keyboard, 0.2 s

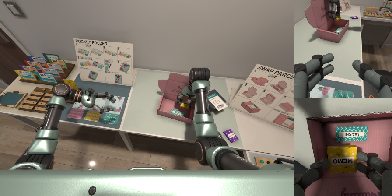R 238 645 397, 0 100 -1, -94 0 33, 47, tips 0 -33 145, 12 31 146, -12 31 146. L -191 576 343, 88 47 -1, -1 0 -100, 34, tips 0 26 145, 12 -25 147, -12 -25 147. Base. Head 0 56. Camera 1545, 0 83 56, 100 0 0

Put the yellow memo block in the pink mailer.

R> a13 f34 w12 x15 L> x1
